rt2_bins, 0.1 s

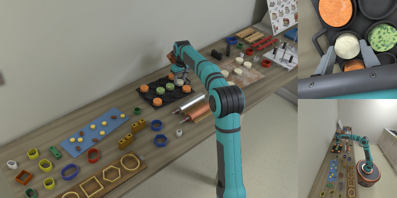R 602 -603 32, 0 0 -100, 50 87 0, 49. Camera 79 742 1181, 35 -65 -67, -88 -48 0

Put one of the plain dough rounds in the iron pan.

0 128 128 128 128 128 128 122
